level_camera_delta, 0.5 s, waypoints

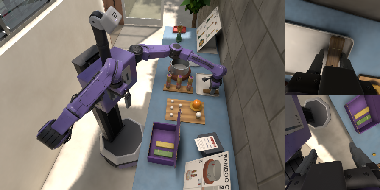R -140 669 527, 0 100 0, 84 0 -55, 94. L 492 1023 878, 0 100 0, -14 0 -99, 46. Base. Camera 1042, -3 77 64, 100 4 0

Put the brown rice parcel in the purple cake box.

R500500500 L500501500500499500482 B500500499
